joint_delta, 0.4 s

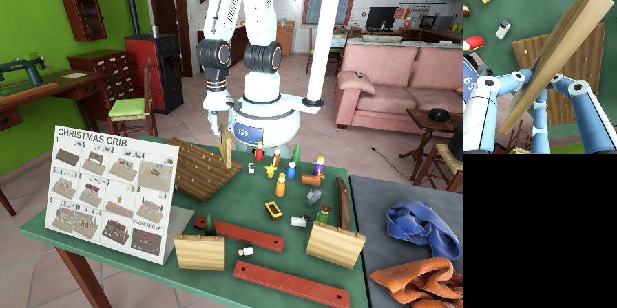R joints -1 11 136 5 30 41, 311 15 189, -4 4 -100, 72 -69 -6, 10, tips 0 -21 147, 6 6 145, -9 6 144. Torso joints 311. Base. Camera 899 433 559, -71 -45 -54, -54 84 0

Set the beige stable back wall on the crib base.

R684500541464475020490t500514494i498488496m500492498 B500500500
